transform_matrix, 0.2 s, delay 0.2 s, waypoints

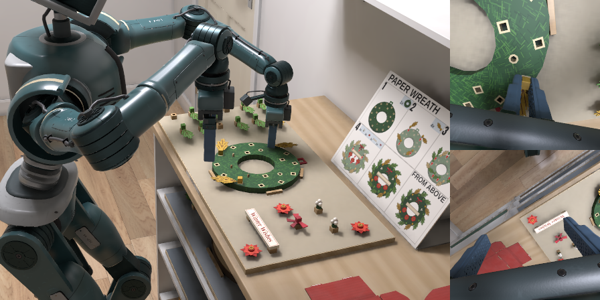R 363 -235 1150, 0 0 -100, 0 100 0, 110. L 534 236 890, -2 0 -100, 8 100 0, 12. Base. Camera 373 -1370 1778, 2 87 -50, 100 0 3
right matrix: -1.000 0.000 0.000 0.363 0.000 1.000 0.001 -0.235 0.000 0.001 -1.000 1.150; gripper: 0.110
left matrix: -0.996 0.083 -0.024 0.534 0.083 0.997 -0.001 0.236 0.024 -0.003 -1.000 0.890; gripper: 0.012
base: 0.000 0.000 0.000

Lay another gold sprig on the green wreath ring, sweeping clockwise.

right matrix: -1.000 0.000 0.000 0.363 0.000 1.000 0.001 -0.234 0.000 0.001 -1.000 1.150
left matrix: -0.996 0.083 -0.023 0.534 0.083 0.997 0.000 0.236 0.023 -0.002 -1.000 0.886; gripper: 0.022
base: -0.001 0.000 0.000
